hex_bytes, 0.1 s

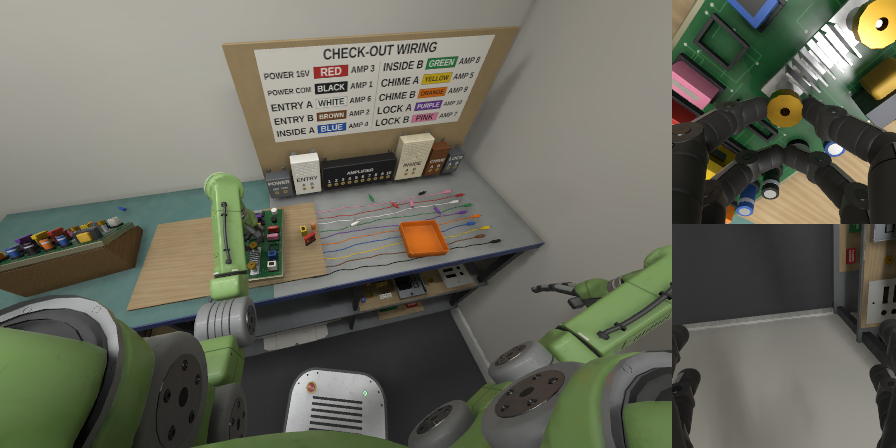R 565 580 162, 0 100 0, -12 0 99, 126, tips 18 -74 147, 18 74 147, -18 74 147, -18 -74 147. L -291 628 418, -7 100 5, -63 0 -78, 18, tips 19 17 146, 18 -17 147, -18 -6 143, -18 6 142. Base. Camera 706, 0 79 62, 100 0 0

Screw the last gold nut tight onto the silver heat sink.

8008008008008008000008008008008008008008008008008008008008077D2805838807AC6F87800800800800800800800800800800800800800800800
